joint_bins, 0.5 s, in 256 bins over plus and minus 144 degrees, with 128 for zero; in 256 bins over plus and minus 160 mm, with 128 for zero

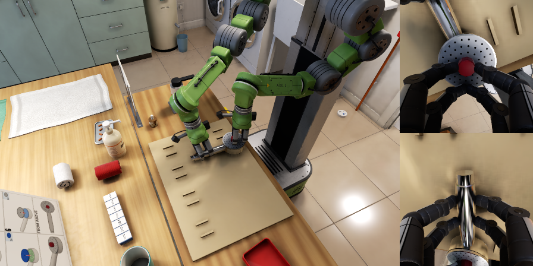R joints -30 38 31 15 49 -105 155, 535 142 31, -18 21 -96, -8 -98 -20, 21, tips 18 -19 146, 18 18 145, -18 18 146, -18 -17 146. L joints -7 -44 81 70 50 -134 117, 394 160 62, 0 0 -100, -50 -86 0, 19, tips 18 17 145, 18 -18 145, -18 -4 146, -18 5 145. Torso joints 693. Camera 808 674 825, -29 -60 -75, -89 45 -2

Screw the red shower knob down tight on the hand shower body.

128 128 130 126 128 128 128 13 128 128 128 128 128 128 128 128 128 128 128 128 129 136 119 132 133 121 75 8 128 128 128 128 128 128 128 128 128 128 128 128 125
